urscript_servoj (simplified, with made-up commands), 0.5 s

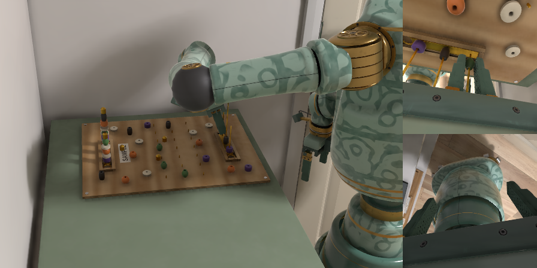R joints -7 4 -41 118 40 -130 86, 228 -60 715, 0 0 -100, 0 -100 0, 110. L joints 85 46 -94 104 124 -89 129, 419 161 880, -24 -25 -94, 73 -69 0, 15. Torso joints 312. Base. Camera -252 1215 1583, 49 -71 -50, -81 -59 3
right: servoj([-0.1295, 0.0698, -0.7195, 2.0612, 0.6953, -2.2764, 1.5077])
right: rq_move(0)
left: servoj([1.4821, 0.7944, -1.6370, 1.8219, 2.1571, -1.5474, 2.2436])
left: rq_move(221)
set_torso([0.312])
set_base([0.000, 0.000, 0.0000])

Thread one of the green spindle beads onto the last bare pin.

left: servoj([1.4619, 0.7892, -1.6389, 1.8115, 2.1325, -1.5300, 2.2307])
left: rq_move(186)
set_base([0.000, 0.000, -0.0002])
